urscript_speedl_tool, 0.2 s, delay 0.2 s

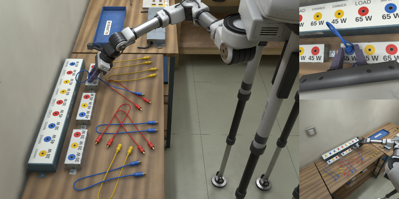R -275 927 1131, -61 79 -10, -16 1 99, 29. Base. Camera 1804, -1 69 73, 100 1 0

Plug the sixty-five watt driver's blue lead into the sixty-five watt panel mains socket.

speedl(in_tool([-0.049, -0.033, -0.204, 0.01, -0.08, 0.07]), a=5)
rq_move(189)
set_base([0.000, 0.000, 0.00])
